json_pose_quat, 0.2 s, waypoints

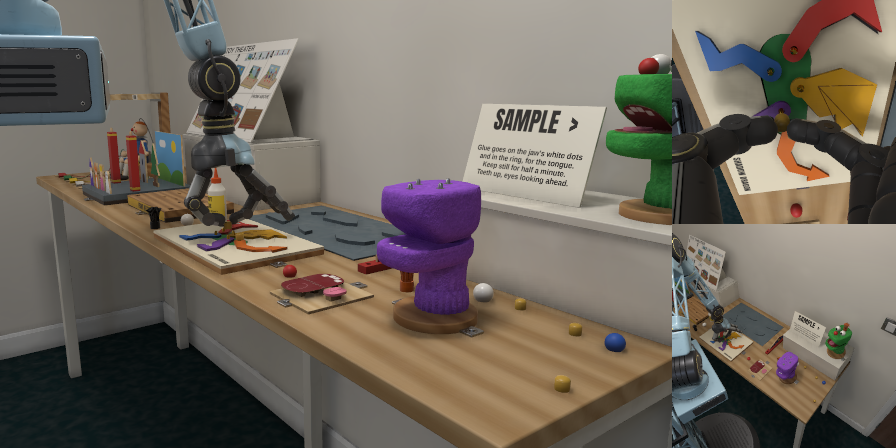R 373 435 49, 5 1 -100, 99 13 5, 8, tips 0 -18 158, 30 119 162, 0 13 160, -30 116 164. Camera 186 -746 313, 32 92 -22, 94 -33 -1
{"arm": {"position": [0.373, 0.435, 0.049], "rotation": [0.016, 0.660, 0.751, 0.021], "gripper": 0.008, "thumb": [0.000, -0.018, 0.158], "index": [0.030, 0.119, 0.162], "middle": [0.000, 0.013, 0.160], "ring": [-0.030, 0.116, 0.164]}}

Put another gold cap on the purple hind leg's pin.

{"arm": {"position": [0.372, 0.435, 0.043], "gripper": 0.006, "thumb": [0.000, -0.018, 0.157], "index": [0.030, 0.120, 0.161], "middle": [0.000, 0.012, 0.159]}}
